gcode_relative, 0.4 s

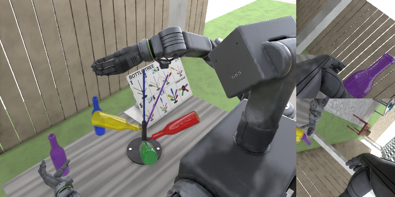R 502 2 544, 97 11 -22, -16 95 -25, 81, tips 13 -11 103, 18 89 104, 3 90 105, -10 90 102, -24 88 86. L 653 199 115, 74 -67 0, -67 -74 0, 81, tips 13 9 104, 18 -87 105, 3 -88 105, -10 -88 102, -24 -87 86. Base. Camera -21 377 876, 55 -58 -60, -72 -69 1

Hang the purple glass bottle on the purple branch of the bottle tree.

T1 G91 G1 X0.8 Y-0.8 Z-0.7
T2 G91 G1 X33.9 Y-29.2 Z0.0 A0.0 B0.0 C0.0 S67.9
T2 M100 (thumb) 0.2 -5.4 -0.1
T2 M100 (index) -0.1 5.6 0.1
T2 M100 (middle) 0.0 4.9 0.0
T2 M100 (ring) 0.1 5.3 0.0
T2 M100 (little) 0.0 4.0 1.8
